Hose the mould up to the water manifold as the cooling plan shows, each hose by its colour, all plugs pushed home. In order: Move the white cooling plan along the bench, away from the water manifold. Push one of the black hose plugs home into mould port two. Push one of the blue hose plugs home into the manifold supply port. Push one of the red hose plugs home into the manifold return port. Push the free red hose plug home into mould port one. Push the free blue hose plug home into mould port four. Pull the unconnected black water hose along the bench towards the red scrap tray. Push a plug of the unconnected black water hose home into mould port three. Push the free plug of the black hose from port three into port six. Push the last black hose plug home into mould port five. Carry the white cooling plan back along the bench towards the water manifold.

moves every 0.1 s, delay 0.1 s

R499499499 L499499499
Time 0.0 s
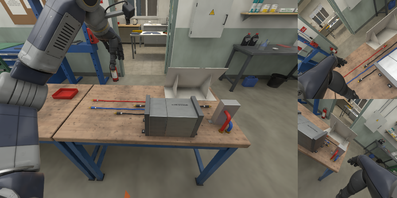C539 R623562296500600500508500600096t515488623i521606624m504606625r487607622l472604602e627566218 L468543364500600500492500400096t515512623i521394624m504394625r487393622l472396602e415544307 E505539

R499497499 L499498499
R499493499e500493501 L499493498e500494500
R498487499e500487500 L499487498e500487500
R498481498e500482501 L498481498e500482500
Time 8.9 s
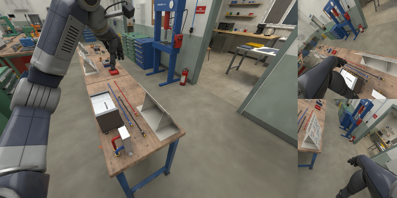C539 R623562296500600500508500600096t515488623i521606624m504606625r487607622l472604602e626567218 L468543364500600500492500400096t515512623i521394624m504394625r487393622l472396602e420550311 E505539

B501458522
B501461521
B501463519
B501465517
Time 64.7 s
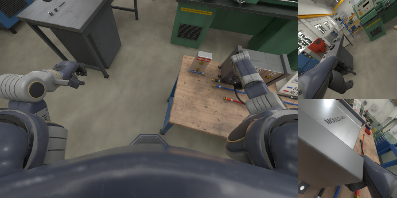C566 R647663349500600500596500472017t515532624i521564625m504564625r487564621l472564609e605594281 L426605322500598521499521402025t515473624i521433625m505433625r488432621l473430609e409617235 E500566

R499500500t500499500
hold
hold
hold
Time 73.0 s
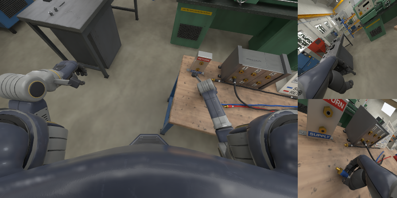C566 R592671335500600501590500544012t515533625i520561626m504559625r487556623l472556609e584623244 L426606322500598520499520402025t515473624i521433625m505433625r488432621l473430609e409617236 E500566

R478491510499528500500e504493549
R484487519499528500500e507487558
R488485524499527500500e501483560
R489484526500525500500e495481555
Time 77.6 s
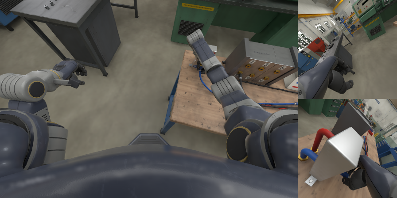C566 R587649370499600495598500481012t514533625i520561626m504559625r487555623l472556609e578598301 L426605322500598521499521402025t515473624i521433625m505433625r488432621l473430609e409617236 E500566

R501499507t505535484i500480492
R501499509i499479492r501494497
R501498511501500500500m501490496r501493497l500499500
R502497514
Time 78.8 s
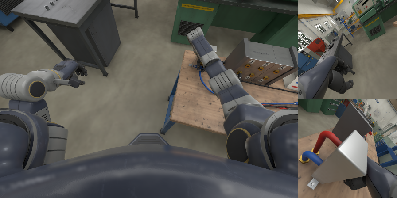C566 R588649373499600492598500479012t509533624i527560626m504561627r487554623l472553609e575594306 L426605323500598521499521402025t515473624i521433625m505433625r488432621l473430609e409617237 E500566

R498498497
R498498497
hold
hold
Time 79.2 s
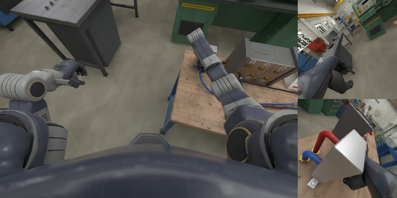C566 R588649371499600494598500480012t511533624i528560626m504560626r487553622l472553609e577597302 L426606322500598520499520402025t515473624i521433625m505433625r488432621l473430609e409617235 E500566

hold
R499499501
R500499504
R501499506
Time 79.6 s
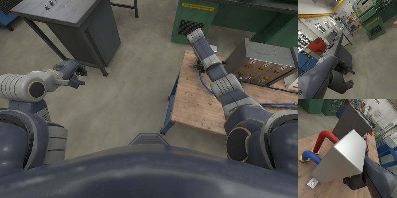C566 R588649371499600494598500480012t511533625i528560626m504560626r487553622l472553609e577596302 L426605322500598521499521402025t515473624i521433625m505433625r488432621l473430609e409617235 E500566

R501498507
R500498505
R500499503t509537484
R500499502t507528489i493484494m501492496r501499498l500504500
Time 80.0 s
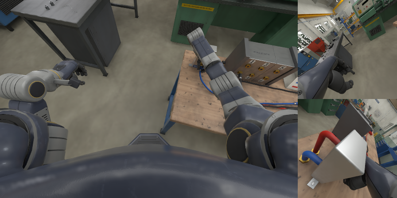C566 R588649373499600493598500480012t510533624i527560626m504560626r487553622l472553609e576595305 L426605322500598521499521402025t515473624i521433625m505433625r488432621l473430609e409617236 E500566

Rt506509497i493497498m500500498r500504498l501507500
Rt505496500i495505499m500505499r500510500l501510500
Rt505494500i498506499m500505499r500508500l500508500
Rt503493500i499505499m500505500r500510500l500508500
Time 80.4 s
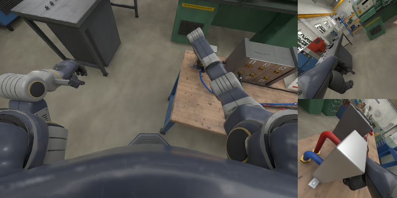C566 R588649373499600494598500481015t513532624i521563626m504563625r487558621l473560609e576596304 L426606322500598521499521402025t515473624i521433625m505433625r488432621l473430609e409617236 E500566

Rt501496500m500502500r500505500l500506500
Rt500499500i500501500l500504500
Ri500499500
hold
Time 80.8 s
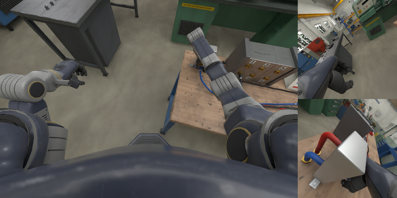C566 R588649373499600495598500481026t516526624i521567625m504567625r487567622l473568609e576596303 L426606322500598521499521402025t515473624i521433625m505433625r488432621l473430609e409617235 E500566

hold
R500499499
hold
R501499499
R501499499
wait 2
R498500492501503500500
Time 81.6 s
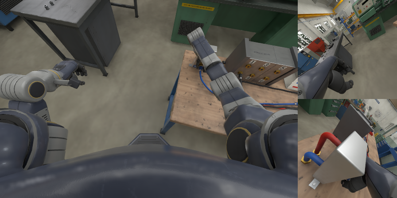C566 R588649373499600494598500481025t515527624i521566625m504567625r487567622l473569609e577596303 L426606322500598521499521402025t515473624i521433625m505433625r488432621l473430609e409617235 E500566

R496501485503505500500
R495502482504506499500
R496502483503506499500e506509489
R498501489
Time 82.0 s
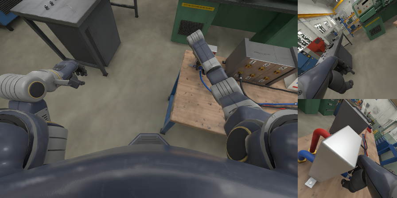C566 R587649368499600498597500475025t515527624i521566625m504567625r487567622l473569609e578600299 L426606322500598521499521402025t515473624i521433625m505433625r488432621l473430609e409617235 E500566

R499500496501501500500
hold
hold
Rt500504500i500497500m500496500r500496500l500496500
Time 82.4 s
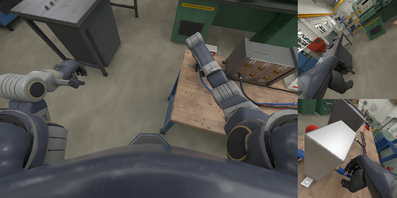C566 R586650366500600500596500472025t515527624i521566625m504567625r487567622l473569609e579601297 L426606322500598521499521402025t515473624i521433625m505433625r488432621l473430609e409617235 E500566

R501499499t500504499i500499500m500499500
Rt501510497i500496499m500498499r500495500l500495500
R501500499t500502500i500499500m500499500r500495500l500496500
Rt500507498i500496499m500497499
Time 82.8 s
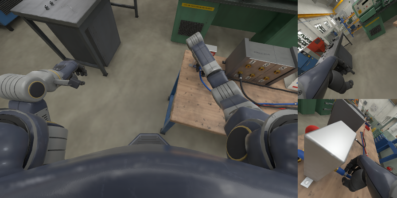C566 R586650366500600500596500472015t516534623i521563625m504564625r487563622l473564609e579601298 L426606322500598521499521402025t515473624i521433625m505433625r488432621l473430609e409617235 E500566

Rt501513496i500493498m500496499
Rt501517494i500491497m500495498r501497499l500499500
Rt501513496i500494498m500497499l500499500
Rt501513495m500497499l500498500
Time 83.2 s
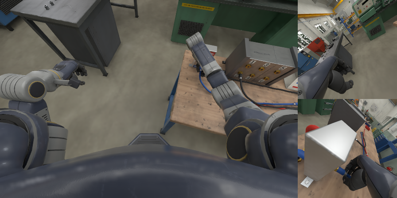C566 R586650366500600500596500472008t516537622i521560624m504561624r487562622l472562609e580601297 L426606322500598521499521402025t515473624i521433625m505433625r488432621l473430609e409617235 E500566

Rt501514495i500493498r500496499
Ri500492498m501496499
hold
Rt501515495l500499500
Ri499491497m500496499r500496499
Rt501516494
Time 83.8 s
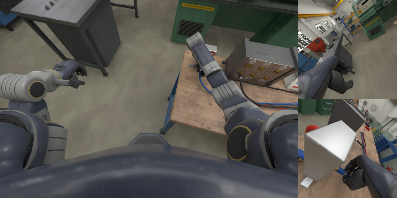C566 R586650366500600500596500472008t516537623i521560624m504560624r487560622l472559609e580601298 L426606322500598521499521402025t515473624i521433625m505433625r488432621l473430609e409617235 E500566

Rm500495499l500499500
hold
hold
R500498501
R500497503i500490497
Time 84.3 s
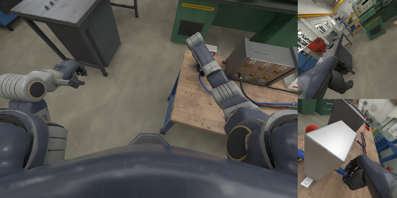C566 R586650366500600500596500472008t516537623i521560624m504560625r487560622l472558609e580601298 L426606322500598521499521402025t515473624i521433625m505433625r488432621l473430609e409617235 E500566

R500496506t502517494r501496499
R501496509l500499500
R502497513m500495498
R502497515
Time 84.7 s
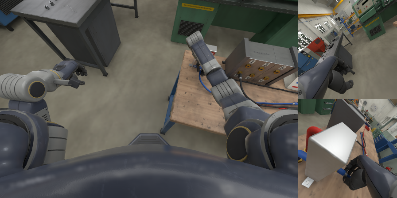C566 R586649367500600499596500472008t514537623i521560625m504560625r487559622l472558609e579600300 L426605322500598521499521402025t515473624i521433625m505433625r488432621l473430609e409617236 E500566

R502497516r500495499
R502497515t504518494i500489497m501494498
R503496515
R503497514
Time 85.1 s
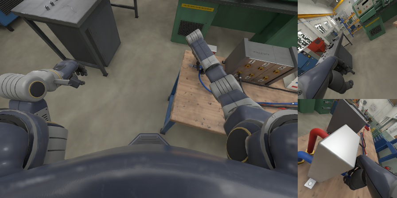C566 R587649371499600498596500471009t511537623i520561625m504560625r486559623l472557609e577597304 L426605323500598521499521402025t515473624i521433625m505433625r488432621l473430609e409617237 E500566

Rt508520493i499486496m500493498r502494498l500498500
R500499506
R499498500
R498498495
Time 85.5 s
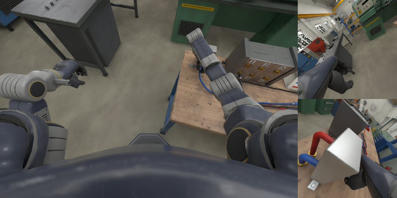C566 R587649372499600498596500471009t508536623i521561626m504560626r487559623l472556609e576596304 L426606322500598521499521402025t515473624i521433625m505433625r488432621l473430609e409617236 E500566

R497499490
R496499487500500500500
R497499488
Rt504522492i499485495m501493497l500499500
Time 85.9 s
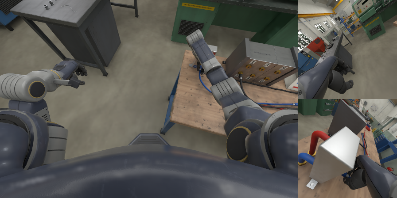C566 R586649368500600501596500472009t513536624i521561626m504558626r488557623l472555609e578600299 L426606322500598520499520402025t515473624i521433625m505433625r488432621l473430609e409617234 E500566

R498499492
hold
hold
R499500498
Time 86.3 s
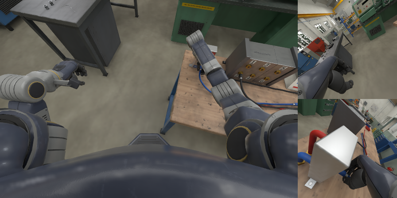C566 R586648368500600501596500472008t515536624i521561626m504558626r488557622l472555609e579600298 L426606321500598520499520402025t515473624i521433625m505433625r488432621l473430609e409617234 E500566

R501500503
R502499506
R503499509
R502499509
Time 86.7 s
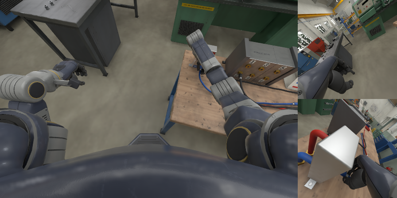C566 R587649369500600499596500472008t514536624i521561626m504558626r488558623l472554609e578599301 L426605322500598521499521402025t515473624i521433625m505433625r488432621l473430609e409617235 E500566

hold
R501499502
R499499497
R499499497
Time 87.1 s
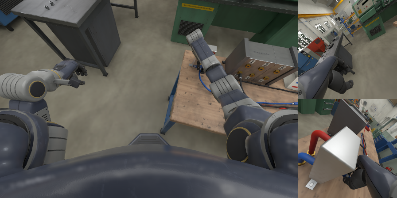C566 R587649370500600499596500472008t513536624i521561626m504558626r487558623l472554609e577598302 L426606322500598521499521402025t515473624i521433625m505433625r488432621l473430609e409617236 E500566

hold
hold
hold
Rr500495498
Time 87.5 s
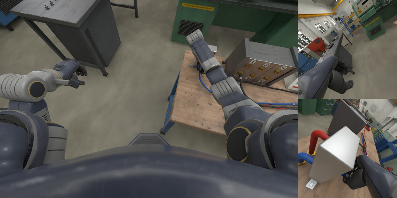C566 R587649369500600500596500472008t514536624i521561626m504558626r488558623l472554609e577599300 L426606322500598521499521402025t515473624i521433625m505433625r488432621l473430609e409617235 E500566

R500499499t503515495i499490496m500497498r500499498l500503500
Rt502501498i500500498m500504499r500505499l498510500
R500499500t501492500i500506499m500509500r500509499l500510500
Rt501490500i500506499m500509500r500509500l501509500
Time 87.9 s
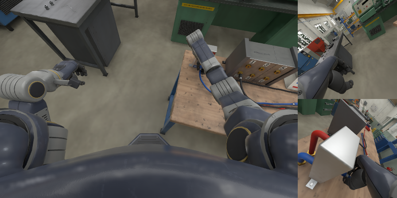C566 R587649369500600500596500472011t514535624i521562626m504560625r487561622l471561609e578599300 L426606322500598521499521402025t515473624i521433625m505433625r488432621l473430609e409617235 E500566

Rt501490501i500505500m500505500r500506500l501507500
Rt501496500i500502500r500502500
hold
Rt500501500
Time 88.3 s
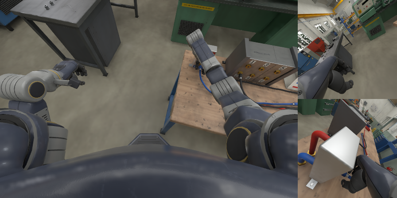C566 R587649370500600500596500472027t515526624i521568625m504567625r487568622l472570609e577599301 L426606322500598521499521402025t515473624i521433625m505433625r488432621l473430609e409617235 E500566

hold
R500497498
R500491496
R500485494
R502478491500497500500
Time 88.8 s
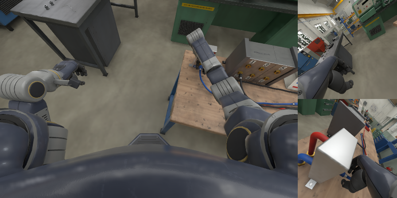C566 R586646369500600500596500472026t515526624i521568625m504567625r487568622l472570609e578599300 L426606322500598521499521402025t515473624i521433625m505433625r488432621l473430609e409617235 E500566

R506475486500492500500e519502488
R514483480500485500500
R522493475500479500500
R527498472500475500500
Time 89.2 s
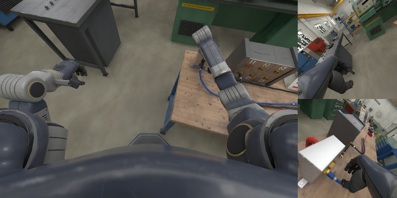C566 R591638362500600500599500488026t515526624i521568625m504567625r487568622l472570609e586601294 L426606322500598521499521402025t515473624i521433625m505433625r488432621l473430609e409617235 E500566

R528498470500473500500
R527498470500473500500e524514448
R527497470500473500500e520511446
R527497470500472500500e513509445
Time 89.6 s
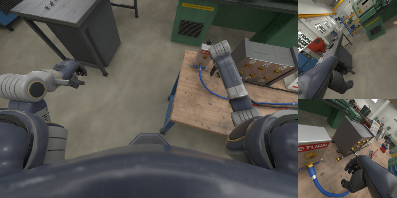C566 R601637351500600500597500523026t515526624i521568625m504567625r487568622l472570609e597608273 L426605322500598521499521402025t515473624i521433625m505433625r488432621l473430609e409617235 E500566

R528498470500472500500e508507445
R528498470500473500500
R528498470500473500500
R528498470500472500500
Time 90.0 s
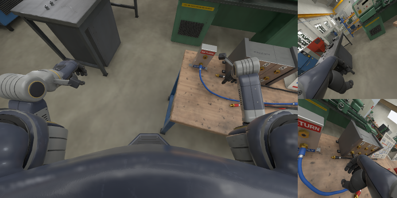C566 R614637337500600500576500565026t515526624i521568625m504567625r487568622l472570609e601612249 L426605322500598521499521402025t515473624i521433625m505433625r488432621l473430609e409617236 E500566

R529498469500472500500e503491456
R528498469500472500500
R528500470500473500500e494498475
R527505471500473500500e481514494
